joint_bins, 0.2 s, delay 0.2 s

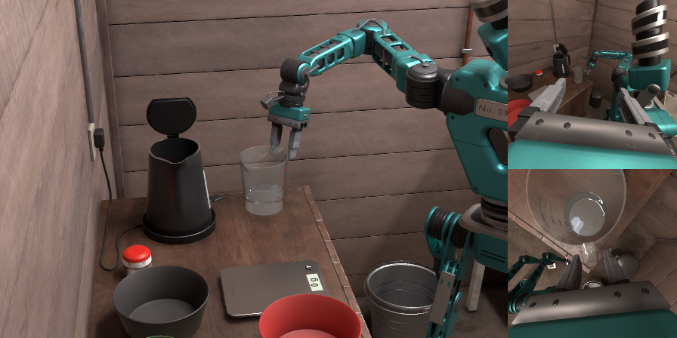R joints 81 130 -85 123 -84 70 -9, 217 -522 120, 26 1 -97, 3 -100 0, 42. L joints 86 41 -21 104 -44 83 -12, 303 109 525, -16 -95 -29, -99 17 -2, 94. Torso joints 207. Camera 1648 487 975, -70 -54 -46, -61 80 -1

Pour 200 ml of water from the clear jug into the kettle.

135 128 135 117 145 141 98 81 128 128 128 128 128 128 128 255 128
